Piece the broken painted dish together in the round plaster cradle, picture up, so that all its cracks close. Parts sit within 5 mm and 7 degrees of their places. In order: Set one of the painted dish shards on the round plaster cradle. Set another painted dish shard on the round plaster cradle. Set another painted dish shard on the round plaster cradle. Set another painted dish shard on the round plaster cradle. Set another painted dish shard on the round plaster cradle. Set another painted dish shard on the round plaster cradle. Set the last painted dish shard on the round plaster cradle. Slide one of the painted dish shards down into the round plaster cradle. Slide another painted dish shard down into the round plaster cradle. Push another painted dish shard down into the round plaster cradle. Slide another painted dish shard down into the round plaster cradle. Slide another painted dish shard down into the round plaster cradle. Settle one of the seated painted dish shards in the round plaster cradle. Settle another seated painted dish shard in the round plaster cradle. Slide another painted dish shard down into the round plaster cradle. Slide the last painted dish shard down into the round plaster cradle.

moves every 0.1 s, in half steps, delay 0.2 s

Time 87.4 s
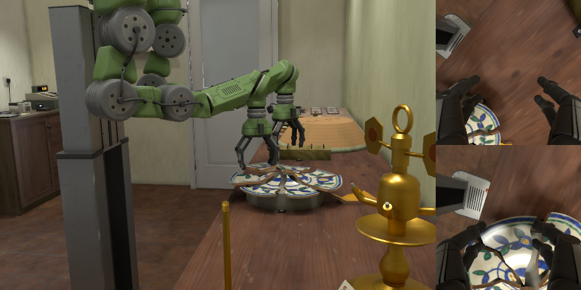C511 R529578568500600498598501521077t519455647i518548646m482550647r482450646e468522523 L558569605500600500584500554098t519557647i518443647m482444647r482557646e484529603

R497510499i501483500m501482499r501520499
Ri501483500m501482499r501520499
R497502499i501483499m501482499r501520499
hold
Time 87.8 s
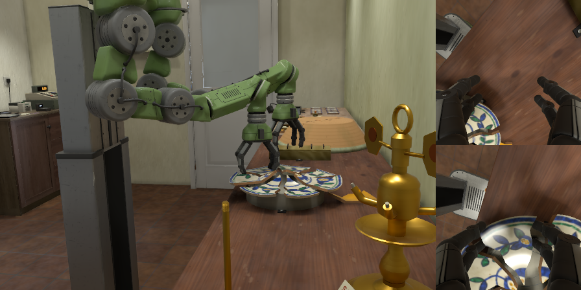C511 R530580568500600498598500520077t519455647i518548647m482550647r482450646e468523523 L558569605500600500584500554098t519557647i518443647m482444647r482557646e484529603

hold
R496502501
hold
R496500501
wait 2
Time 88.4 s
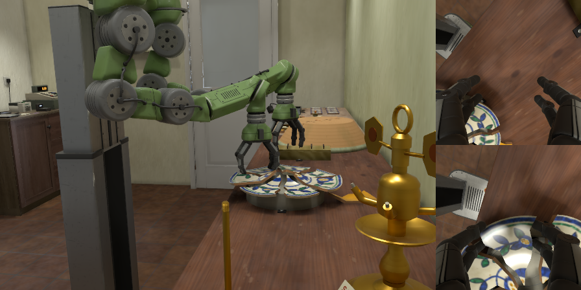C511 R530580569500600498598500520077t519455647i518547647m482550646r482450646e468523523 L558569605500600500584500554098t519557647i518443647m482444647r482557646e484529603

Rt499507500i501487500m501486500r501515500
Rt500502500i500496500m500495500r500505500
Rt500499500i500501500m500501500r500499500
Rt500499500i500501500m500501500r500499500
Rt500499500i500502500m500502500r500499500
Rt500498500i500502500m500503500r500498500
Rt500497500i500503500m500504500r500497500
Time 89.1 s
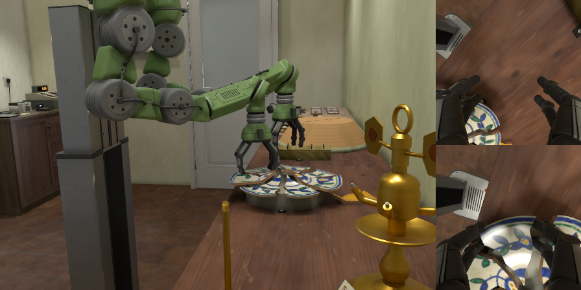C511 R529580569500600498598500520081t519452647i518549647m482551646r482448646e468523523 L558569605500600500584500554098t519557647i518443647m482444647r482557646e484529603

Rt500497500m500505500
Rt500499500m500506500r500499500
Rr500501500
Rm500505500r500502500
Rm500505500
hold
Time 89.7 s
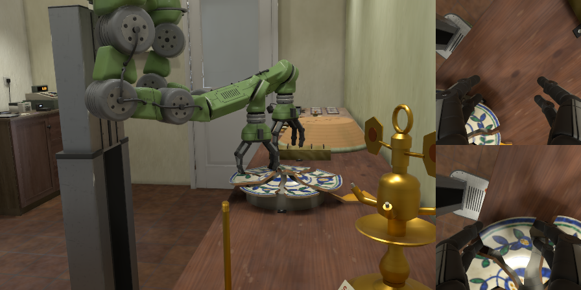C511 R529580569500600498598500520086t519450647i518552647m482555647r482447646e468523523 L558569605500600500584500554098t519557647i518443647m482444647r482557646e484529603

hold
R497498499m500504500
R497494499
R500486500t500498500m500499500
R499476498m500495500
R497464497
R494458489500498500500t499499500 L499498496t500502500i500497500m500497500r500503500
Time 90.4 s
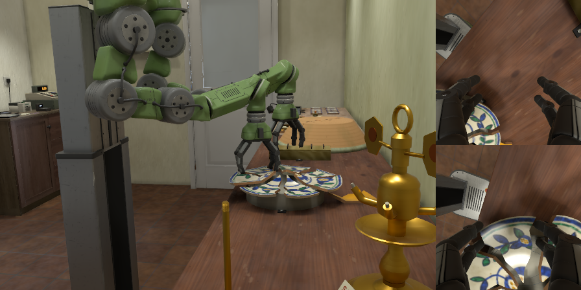C511 R530578569500600498598501521087t519449647i518552647m482557647r482447646e468522523 L558569605500600500584500554098t519557647i518443647m482444647r482557646e484529603

R492460469502490499500 L500498487499496503500t500508500i500492500m500491500r500508500
R489470445504484499500t500496500i500504500m500502500r500497500 L502498472497492503500r500508500
R487482418504476499500t500491500i500509500m500508500r500492500 L500496448495488504500
R483494399503472497500t500486500i500514500m500513500r500486500 L499496425493482504500
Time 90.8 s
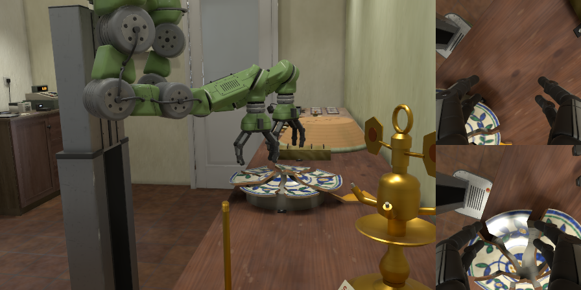C511 R529570564501600499597500525089t518447647i518552647m482554647r482447646e465519519 L558569604499600499583501556108t519562647i518438647m482438647r482562647e485528603

R480500391505468496500t500485500i500517500m500516500r500484500 L496496407491474505500
R480500391503468497500m500512500r500488500 L488496395490472507500
R481500393503468495500t500494500 L478496391488472510500
R482502395503468495500 L473496395488470510500
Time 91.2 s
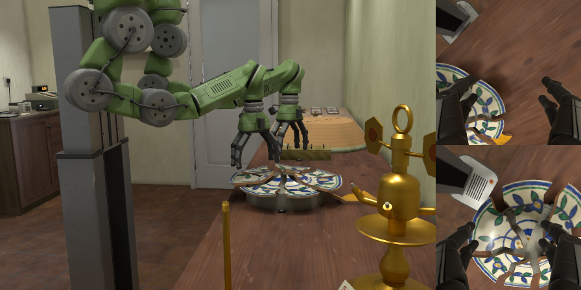C511 R526569543503600504589496545123t519431647i518570647m482570647r482430647e454524509 L558569587496600493573507568113t519565647i518436647m482435647r482565647e486524599

R482506397503470495500 L469496403490472509500
R481512401503470495500 L470498411490476509500
R485516412500472494500 L475498426492480507500
R487520426500474494500 L479498441494484506500
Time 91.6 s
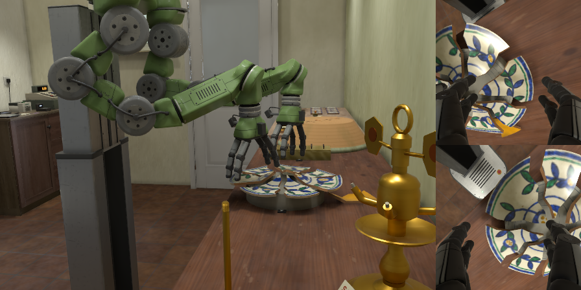C511 R522569521506600508576490564126t519427647i518573647m482573647r482427647e444528505 L553568564491599485557517581113t519565647i518436647m482435647r482565647e485520594

R490524442501480496500 L484498463495490506500
R491522459499484498500 L491498480497494503500
R494518475499488498500 L495498491
R496514487499494498500
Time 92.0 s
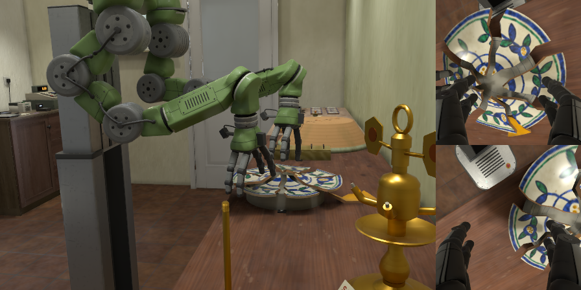C511 R520574506508599511563487576126t519427647i518573647m482573647r482427647e441532505 L549568553489597481547522585113t519565647i518436647m482435647r482565647e485519592

R498508494
hold
hold
hold
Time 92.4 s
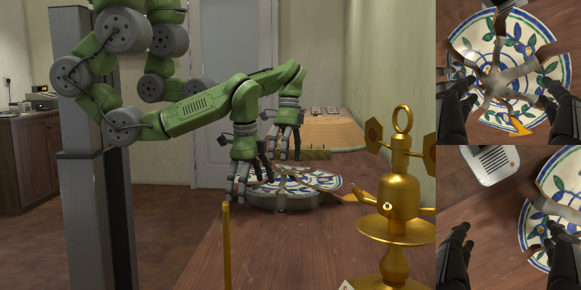C511 R520577503508599511560486579126t519427647i518573647m482573647r482427647e440534505 L549568552489597480546523586113t519565647i518436647m482435647r482565647e485519592

hold
R499498503 L499500503
hold
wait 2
R498504501 L498504501
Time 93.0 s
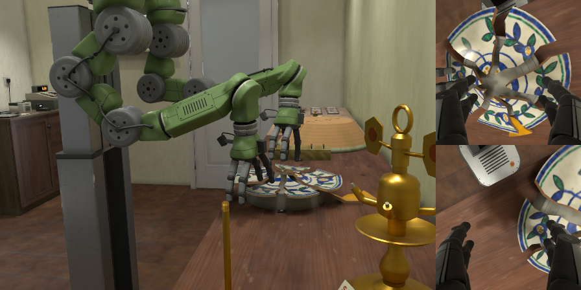C511 R520576503508599511560486579126t519427647i518573647m482573647r482427647e440534505 L549568552489597480547523586113t519565647i518436647m482435647r482565647e485519592

R498510501 L498510501
R498516501e500502500 L498516501499500498500e500522500
R499518503 L498520501
R497516503500498500500 L498522501
R498512501 L498518501
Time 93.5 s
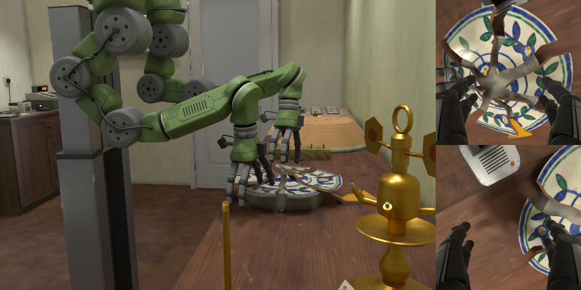C511 R520579503508599511560486579126t519427647i518573647m482573647r482427647e440534505 L549571552489597480547523585113t519565647i518436647m482435647r482565647e485523592

R498508501 L496516501
R498506501 L498512501
Rm500499500 L498508501
L498506501
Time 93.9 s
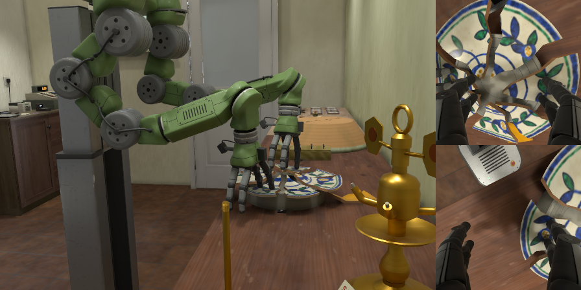C511 R520581504508599511559486579126t519427647i518574647m482574647r482427647e440535505 L549575552489597480547523585113t519565647i518436647m482435647r482565647e484524593

hold
Ri500498500 L499506503t499500500
Rm500497501
hold
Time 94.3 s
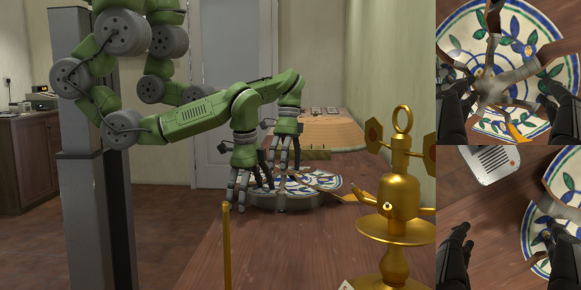C511 R520582504509599512559485579126t519427647i518574646m482574646r482427647e439535505 L549575552490598481547521586113t519565646i518436647m482435647r482565646e484525592

Ri500498501
Rm500497501 L498504501
R501502502 L498502501
R504502505498498501500 L497502499
R504502505i500498501m500497501 L497502497
R504502505499498503500i500498501 L498502494499500504500t500499501
